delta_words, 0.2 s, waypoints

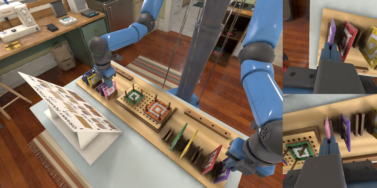R -182 524 506, -1 100 0, -77 0 64, 6. L 289 505 111, 0 100 0, -77 0 64, 6. Base. Camera 634, -2 77 64, 100 2 0

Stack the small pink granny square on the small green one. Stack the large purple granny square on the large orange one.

R right 3 up 28 away 2 tipnear 3 ccw 2 tipleft 3 close 6 L right 3 up 31 away 4 tipnear 3 cw 1 tipleft 2 close 6 B500500500
